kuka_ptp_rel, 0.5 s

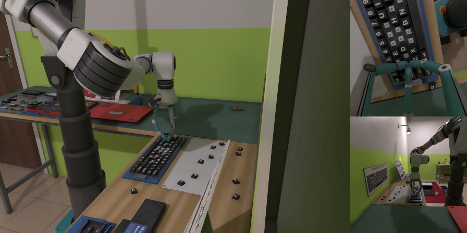R joints 57 20 -100 115 52 -85 -29, 363 55 25, 0 0 -100, -63 78 0, 0, tips 0 -7 200, 7 3 200, -5 2 200. Torso joints 487. Base. Camera 628 -825 474, -24 90 -37, 97 25 -3

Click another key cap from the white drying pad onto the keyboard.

PTP_REL {A1 0.19, A2 0.07, A3 0.18, A4 0.24, A5 0.26, A6 -0.21, A7 0.02}
GRIP(44.3)
SET_thumb({thumb_x 0.0, thumb_y 22.0, thumb_z -12.2})
SET_index({index_x -29.6, index_y -17.1, index_z -18.4})
SET_middle({middle_x 30.2, middle_y -17.6, middle_z -18.7})
